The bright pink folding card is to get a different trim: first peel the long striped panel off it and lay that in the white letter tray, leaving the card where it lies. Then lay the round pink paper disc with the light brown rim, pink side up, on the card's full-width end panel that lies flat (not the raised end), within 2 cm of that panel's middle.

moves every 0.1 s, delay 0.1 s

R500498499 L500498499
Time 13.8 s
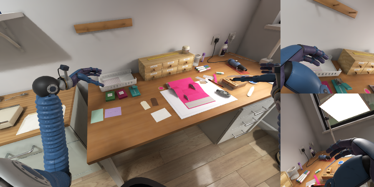C539 R615568360481533592593476528116t515473639i523611642m506611642r489611637e621659237 L441578384584543534535506406116t515527639i523389642m506389642r489389637e388667288

R500496498e494501502 L501496498
R500491498e481502507 L501491498e497493498
R500484498501500500500e472498510 L500485498501500500500e495486496
R500479498e470492509 L499479498e495480495
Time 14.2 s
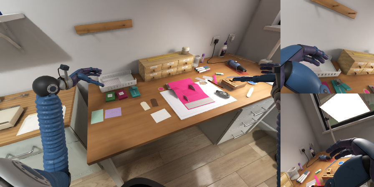C539 R615568361481533593593476528116t515473639i523611642m506611642r489611637e618661239 L441578384584543534535506406116t515527639i523389642m506389642r489389637e388667289

R501475498e471486509 L500475498e496476497
R501472498e473482512 L501471499e495473501
R501474499e477482510 L501473499e496475500
R501478499e480482506 L500476499e498477498
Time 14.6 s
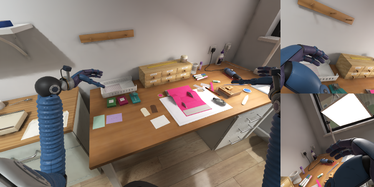C537 R617567364481532593593475528116t515473639i523611642m506611642r489611637e609665247 L443577388584542534534507406116t515527639i523389642m506389642r489389637e387667293

R501479499e483482503 L501478499e499479496
R500478499e484481503 L501477499e500478497
R500477499e484480504 L501477498e500478497
R500477499e484480504 L500477498e500478497
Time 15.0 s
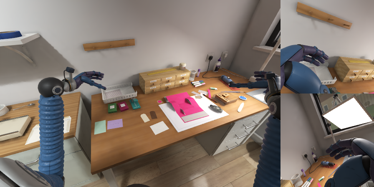C536 R619568367481532593593476527116t515473639i523611642m506611642r489611637e603667253 L445578391584542534534507406116t515527639i523389642m506389642r489389637e388667295

R501478498e485480503 L500477499e499478497
R501478498e486480503 L500477499e499478498
R501479499e486481502 L501479499e500479497
R501480499e486481502 L501479498e501480496
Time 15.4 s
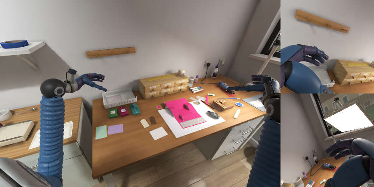C534 R620568369481532593593476527116t515473639i523611642m506611642r489611637e598668257 L446579393584542534534507406116t515527639i523389642m506389642r489389637e388667297

R501479499e485480503 L501478498e500479497
R500479499e484480504 L501477498e499478497
R501480499e484480503 L500479499e499478496
R501480498e483480504 L500479499e499479496
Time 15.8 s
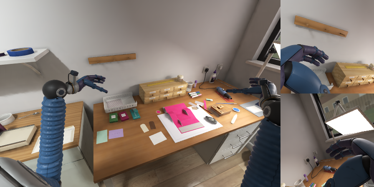C533 R621570371481532593593476527116t515473639i523611642m506611642r489611637e594669260 L447580395584542534534506406116t515527639i523389642m506389642r489389637e389668298

R501480498e482480505 L501479499e499479497
R500483499e480482504 L501482499e500480494
R500488499e479485502 L501487499e501484491
R501494498e481492503 Le500491493
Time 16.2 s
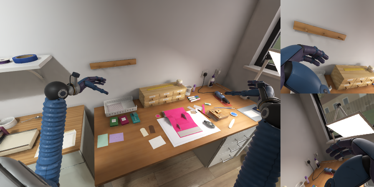C533 R622572373481532593593476527116t515473639i523611642m506611642r489611637e587670263 L448582396584542534534507406116t515527639i523389642m506389642r489389637e389668298

R501498498e488498504
R501500499499500500500e496501504
Re500499503 L501496498500500500500
hold
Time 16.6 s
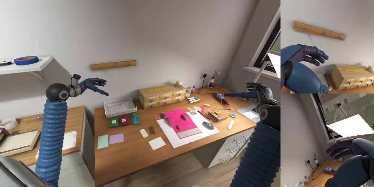C533 R622573373481533592593476528116t515473639i523611642m506611642r489611637e582670264 L448583397584543534534506406116t515527639i523389642m506389642r489389637e389668296

Rt500501500i500499500m500499500r500499500 Lt500499500i500501500m500501500r500501500
R499492501501500497500t500504502i500496500m500495500r500496500e514499497 L504495503503500501500t500496501i500505500m500505500r500504500
R498486505502501492500t500507502i500492500m500492500r500492500e533496493 L509491509506500502500t500494502i500508500m500508500r500508500
R496480510502501487500t500509502i500490500m500490500r500490500e550491490 L515486515510500504500t500492502i500509500m500510500r500510500
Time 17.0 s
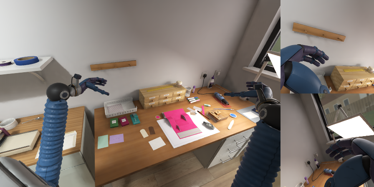C533 R622571374482533593592473527116t515476640i523607642m506607642r489608637e584669263 L449582398584542535534509406116t515524640i523393642m506393642r489392637e389668297

R494477513502501484500t500510501i500490500m500490500r500490500e560484490 L520484518513500506500t500490501i500510500m500510500r500510500
R493474514502501482500t500507503i500490500m500490500r500490500e559479493 L522481519514500506500t500492503i500510500m500510500r500510500
R492474513503501482500t500510500i500490500m500490500r500490500e543480500 L522481518514500506500t500490500i500510500m500510500r500510500
R490474512503501482500i500490500m500490500r500490500e526483507 L522480516515500506500t500489500i500510500m500510500r500510500
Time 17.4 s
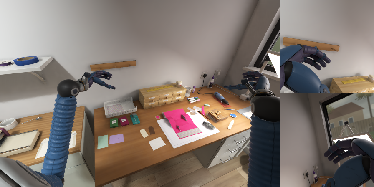C533 R619563380493534594584451524092t515487643i523594642m506594642r490595637e607663260 L457576406580542542532528410092t515513643i523406642m506406642r490405637e391666304

R489475512503502481500i500490500m500490500r500490500e518485511 L522481515515500506500t500489499i500510500m500510500r500510500
R490474512503502481500t500504500i500490500m500490500r500490500e515485511 L523479514515499506500i500510500m500510500r500510500
R489474511503502482500t500508498i500490500m500490500r500489500 L524478513516499507500i500510500m500510500r500511500
R489474510503502482500t500509500i500490500m500489500r500489500e504488514 L525477511516499507500t500495499i500511500m500511500r500511500
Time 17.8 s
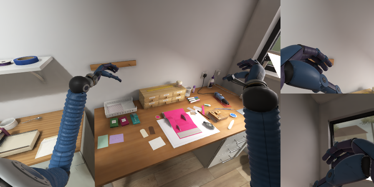C533 R615552386504531595567429520071t515494643i523580642m506580642r490581637e617656263 L466568414576540551529550418068t515502643i523420642m506420642r490419637e395664312

R488476509502502481500t500507501i500489500m500489500r500489500e503490513 L524479509515499507500t500494501i500511500m500511500r500511500
R491483506502501487500t500508501i500489500m500489500r500490500e503493509 L517485505510500505500t499493501i500511500m500511500r500510500
Rt500510501i500490500m500490500r500490500e502497503 L507492501505500502500t500491501i500510500m500510500r500510500
Rt500511501i500495500m500495500r500495500 Lt500490501i500505500m500505500r500505500
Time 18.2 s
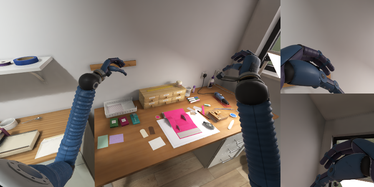C533 R611544389513526596551415516045t515505644i523566642m506566642r490567637e619651268 L474562418572537559524566429045t515494644i523434642m506434642r490433638e398661319

Rt500511501i500495500m500495500r500495500 Lt500489501i500505500m500505500r500505500
R501498498500500500500t500511500 Lt500489500
Rt500503500i500499499m500499499 Lt500498500m500501499
Rt500512501i499492498m500496499 L501497498t500488500i499508497m500504498
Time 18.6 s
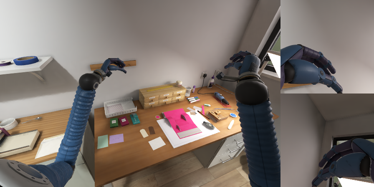C533 R611544389513526596551415516025t515520644i523559642m506560642r490560638e619651268 L474561418572536559524567429025t515480644i523441642m506441642r490440638e399662319

Rt499502500i500499500m500499500 L501496498t500498500i500501500m500501500
Rt500502500 L501496497t500497500i500499500m500500501
Rt500512499i499496498m500498499 Li501496501
Rt500500499i500501500m500501500 L501498498
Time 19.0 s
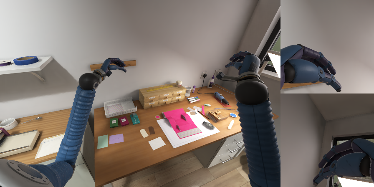C533 R611544389513526596551415516018t515524645i523558642m506558642r490560637e619651268 L474561418572536559524566429019t515476645i523443642m506442642r490440637e399661320

hold
Rt500494500m500502501
R500497499500500499500
R499494501501501495500
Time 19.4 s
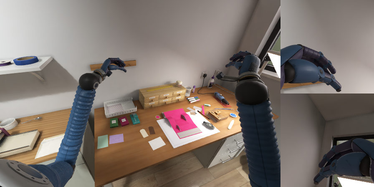C533 R611544389513526596551415516018t515525644i523558642m506559642r490560637e619651268 L474561418572536559524566429020t515476645i523441642m506441642r490440637e399662320

R497490503501501490500
R494487506501501486500e508492503
R491484508502502481500e509490505
R488481510503503476500e512487505
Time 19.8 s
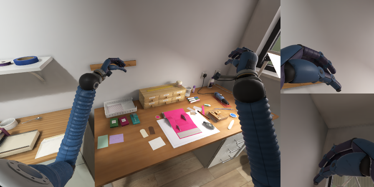C533 R609540392519523596537408515019t515524644i523558642m506559642r490560637e622649269 L474561418572536559524566429020t515476645i523441642m506441642r490440637e399662320

R485479512503503471500e517483506
R483477513503504467500e520479506
R480477514504505462500e522476506
R477478515505506458500e524473505
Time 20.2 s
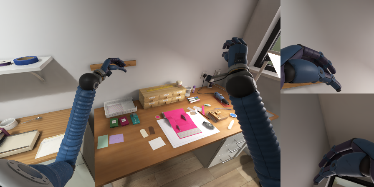C533 R603531398531507595494401510019t515524644i523558642m506559642r490560637e629641272 L474561418572536559524566429020t515476645i523441642m506441642r490440637e399662320

R474481516506507455500e525471505
R472484515507508452500e527468504
R470489515508508449500e528465503
R470496516509508446500e528463501
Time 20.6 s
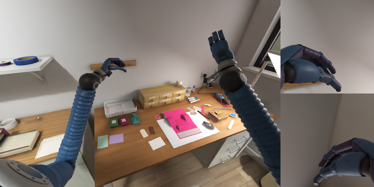C533 R592522405537475589433426506019t515524644i523558642m506559642r490560637e639629274 L474561418572536559524566429020t515476645i523441642m506441642r490440637e399662320

R472504516510508444500e528461499
R475513515511507442500
R479523514512506441500
R485533513512504441500e526459495
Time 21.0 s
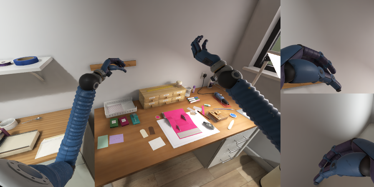C533 R579524411511440579401497511019t515524644i523558642m506559642r490560637e651613273 L474561418572536559524566429020t515476645i523441642m506441642r490440637e399662319

R490544513511502440500e525456494
R495554511511499439500e522456495
R500564509510496438500e517457498
R505575507508493439500e514459499
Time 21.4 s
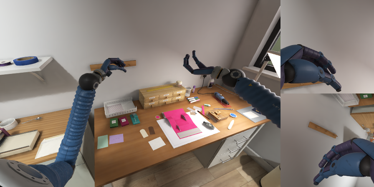C533 R572545416456441567433572520019t515524644i523558642m506559642r490560637e661596271 L474561418572536559524566429020t515476645i523441642m506441642r490440637e399662319

R512582505506491439500e510460502
R521586501503489440500
R531583498500487442500
R541575494497486447500
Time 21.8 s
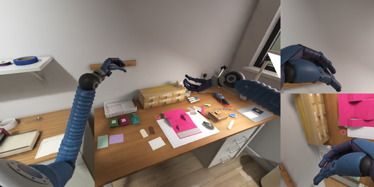C533 R576584418416495554510597524019t515524644i523558642m506559642r490560637e666580270 L474561418572536559524566429020t515476645i523441642m506441642r490440637e398662319

R550565492495487451500
R556554489494488456500
R557543487493490461500
R556532487492491465500
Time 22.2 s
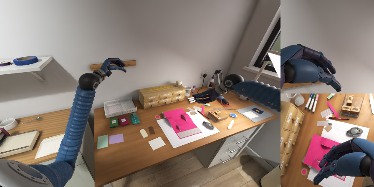C533 R599614413425555536565572526019t515524644i523558642m506559642r490560637e667568272 L474561418572536559524566429020t515476645i523441642m506441642r490440637e398662319

R552523487491493470500
R545515488492495476500
R536509490494496482500
R526504492495497487500
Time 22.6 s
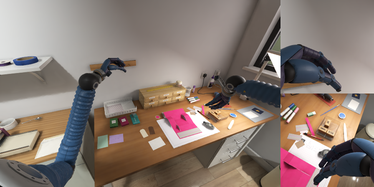C533 R622626407450584521586544526019t515524644i523558642m506559642r490560637e667560272 L474561418572536559524566429020t515476645i523441642m506441642r490440637e398662319

R515501495497498492500
R506500497499499496500
hold
hold
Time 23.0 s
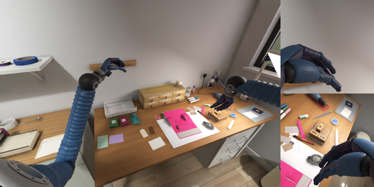C533 R628627405459590517589536527019t515524644i523558642m506559642r490560637e667557272 L474561418572536559524566429020t515476645i523441642m506441642r490440637e398662319

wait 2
R500497498
hold
R500497498
hold
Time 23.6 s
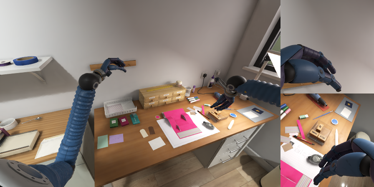C533 R628627405459590517589536527019t515524644i523558642m506559642r490560637e667557272 L474561418572536559524566429020t515476645i523441642m506441642r490440637e398662319

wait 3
L502498500501500501500
L504498501502500502500
L507498503503499504500
L510499505505498505500
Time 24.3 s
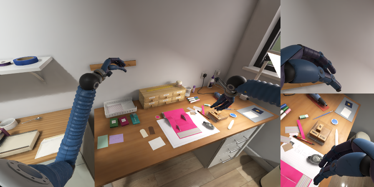C533 R628627405459590517589536527019t515524644i523558642m506559642r490560637e667557272 L474561418572536559524568430020t515476645i523441642m506441642r490440637e398661320

L512499507507498507500
L516500508508498509500
L518500510510497511500e508498508
L522500511511497512500
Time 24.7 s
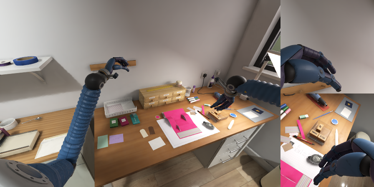C533 R628627405459590517589536527019t515524644i523558642m506559642r490560637e667557272 L479561422566538565518576437020t515476645i523441642m506441642r490440637e399660322

L525500511513497514500
L529501510515497516500
L532501510516496518500
L535501509518496519500
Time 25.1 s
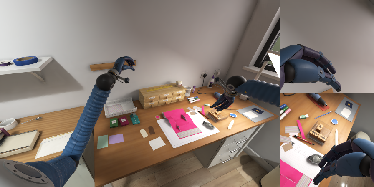C533 R628627405459590517589536527019t515524644i523558642m506559642r490560637e667557272 L489562428555537575504588453020t515476645i523441642m506441642r490440637e402659326

L539502507520496521500
L543503504522496523500
L548504502524496525500
L552506498527496527500
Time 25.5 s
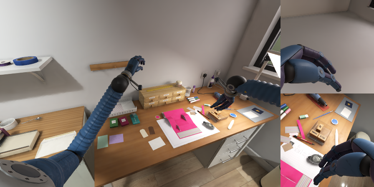C533 R628627405459590517589536527019t515524644i523558642m506559642r490560637e667557272 L504564432539528588477595479020t515476645i523441642m506441642r490440637e405656332

L555508494529497528500
L559511488531497529500
L562514482533498530500
L565520476535499532500
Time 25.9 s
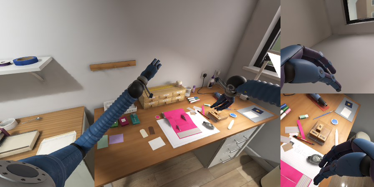C533 R628627405459590517589536527019t515524644i523558642m506559642r490560637e667557272 L527566431526502596440579514020t515476645i523441642m506441642r490440637e409653338

L565524471538499532500e504484520
L563527467540500531500
L559530464541500531500
L554530464542499529500
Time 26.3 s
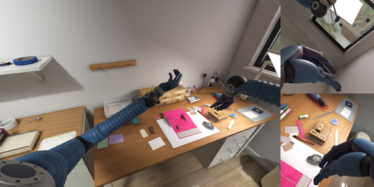C533 R628627405459590517589536527019t515524644i523558642m506559642r490560637e667557272 L554574419531463587414527543020t515476645i523441642m506441642r490440637e412647345

L547529465543498527500
L541529467544498526500e504474524
L534529469545498524500e502470525
L529532471546498523500
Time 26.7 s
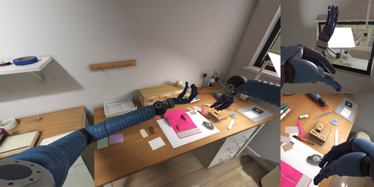C533 R628627405459590517589536527019t515524644i523558642m506559642r490560637e667557272 L576586402550433555414465536020t515476645i523441642m506441642r490440637e414639354

L526536471547500522500
L523539471548502522500e507479517
L522544469547505523500e508471522
L519540472544509523500e509464525
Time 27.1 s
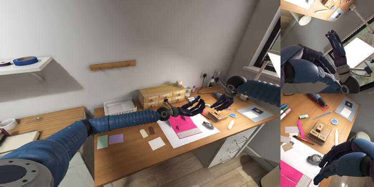C533 R627627405459590517589536527019t515524644i523558642m506559642r490560637e667557272 L589603387572431506431427496020t515476645i523441642m506441642r490440637e415629362

L517538472537511523500e513465524
L514529476530512523500e515462524
L510525480525512524500e517464522
L506520484522512524500e518463521
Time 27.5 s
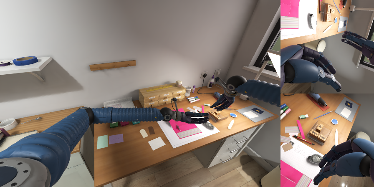C533 R627627405459590517589536527019t515524644i523558642m506559642r490560637e667557272 L597621374587467464454421461020t515476645i523441642m506441642r490440637e419615372

L502519487519511524500e519464519
L498515491517510523500e519464517
L494513495517510523500
L490512499517509523500
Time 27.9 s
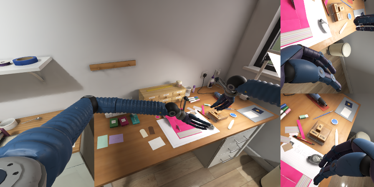C533 R627627405459590517589536527019t515524644i523558642m506559642r490560637e667557271 L598632368584510446473422444020t515476645i523441642m506441642r490440637e425599379

L486510503516508523500
L483507506515507522500
L481504509515506521500
L479502512514505520500e514466508
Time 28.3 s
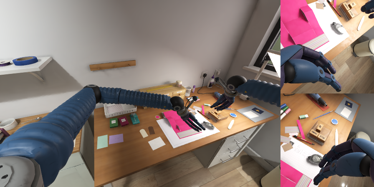C533 R627627405459590517589536527019t515524644i523558642m506559642r490560637e667557271 L592640369568548444490431429020t515476645i523441642m506441642r490440637e431585384

L477499514514504519500
L477496515513504519500
L477494515512503518500
L477492515511503517500
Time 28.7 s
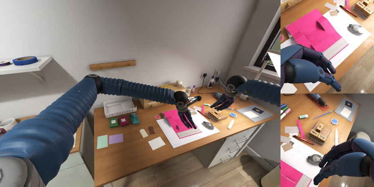C533 R627627405459590517589536527019t515524644i523558642m506559642r490560637e667556271 L582642376547575453503445416020t515476645i523441642m506441642r490440637e435571387

L478491515511502515500
L479489515510501514500
L480489513509501513500
L481488512508501512500
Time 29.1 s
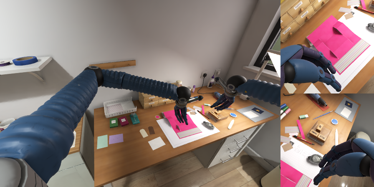C533 R627627405459590517589536527019t515524644i523558642m506559642r490560637e667556271 L571639384527589465511461409020t515476645i523441642m506441642r490440637e437560388

L483488511507500511500
L485489510506500510500
L487490508505500508500
L489491507504500506500
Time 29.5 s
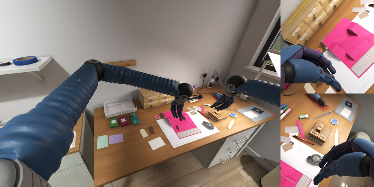C533 R627627405459590517589536527019t515524644i523558642m506559642r490560637e667556271 L563636389512596474516472405020t515476645i523441642m506441642r490440637e439553388

L491492505503500505500
L493494503503500504500
L496495502
hold
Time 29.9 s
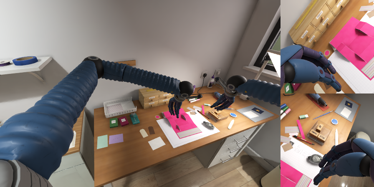C533 R627627405459590517589536527019t515524644i523558642m506559642r490560637e667556271 L559633392505598479518478404020t515476645i523441642m506441642r490440637e439549388

hold
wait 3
L497499499
hold
hold
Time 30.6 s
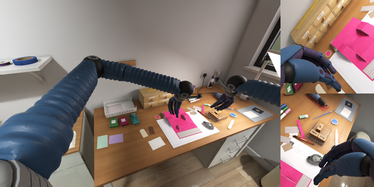C533 R627627405459590517589536527019t515524644i523558642m506559642r490560637e667556271 L559633392504598480518479404020t515476645i523441642m506441642r490440637e439549388

hold
R499499499 L500499499
R499505499e498515504 L500505499e503513501
R499513499e498530504 L499513499500500501500e502529502
R499523499499500500500e498540504 L498523499e500540502
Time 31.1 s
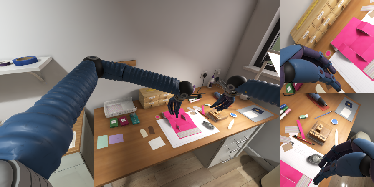C533 R627627405459590517589536527019t515524644i523558642m506559642r490560637e667557271 L559633392504598480518479404020t515476645i523441642m506441642r490440637e439549388

R499525500e498539504 L500524500e500539502
R499523500e499536503 L499522500e500536502
R499520499e500534503 L499520499e500534502
R499518499e500534503 L499519499e500535502
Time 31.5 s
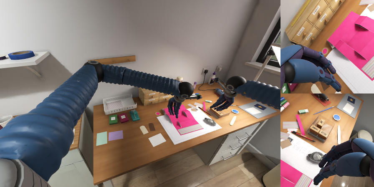C533 R627630404459590516589536527019t515524644i523558642m506559642r490560637e667564270 L558635391503598479518479404020t515476645i523441642m506441642r490440637e438556387

R499518499e500534503 L499518499e500535502
R500512499e500532503 L499513500e499532502
Re499522503 Le500522501
hold
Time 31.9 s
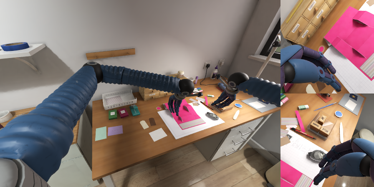C534 R626627402459590516589536527019t515524644i523558642m506559642r490560637e666567268 L557633389503598479518479404020t515476645i523441642m506441642r490440637e436559386

R499495499
hold
hold
R488512508 L510507503
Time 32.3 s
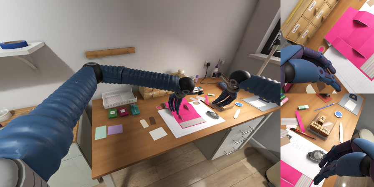C535 R626625401459590516589536527019t515524644i523558642m506559642r490560637e667567268 L557632389503598480518479404020t515476645i523441642m506441642r490440637e436560386

R476523517 L521513507
R469530522 L528517509
R469530522501501500500 L529517510500500499500
R470528519 L527515508
